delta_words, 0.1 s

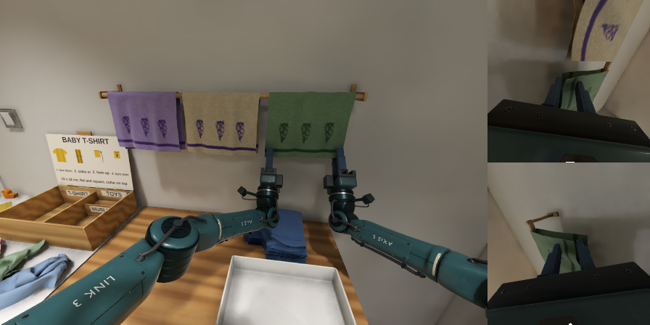R 301 202 565, 11 -71 70, 10 71 70, 30. L 89 211 599, 11 -71 70, -11 -71 -70, 27. Base. Head 8 22. Camera 1327, 0 38 93, 100 0 0

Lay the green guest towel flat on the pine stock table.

R up 4 away 4 tipaway 0 L right 1 up 4 away 3 tipaway 0 B500500500
